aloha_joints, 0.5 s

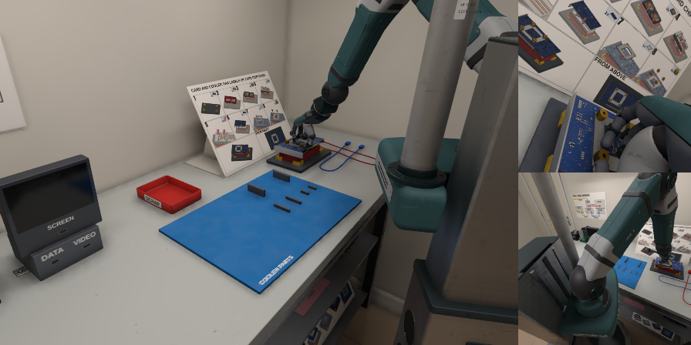R joints -39 43 110 -10 0, 494 371 66, 1 0 -100, 78 63 1, 6, tips 16 32 106, 21 62 108, 7 43 71. Torso joints 714. Base. Camera -591 344 478, 89 14 -43, 16 -99 2
[-0.681, 0.749, 1.912, -0.174, -0.001, 0.06, 0.016, 0.032, 0.106, 0.021, 0.062, 0.108, 0.007, 0.043, 0.071, 0.714, 0.000, 0.000, 0.000]

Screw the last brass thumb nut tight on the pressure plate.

[-0.680, 0.749, 1.912, -0.174, -0.002, 0.00, 0.012, 0.041, 0.105, 0.025, 0.051, 0.106, 0.007, 0.043, 0.070, 0.714, 0.000, 0.000, 0.000]
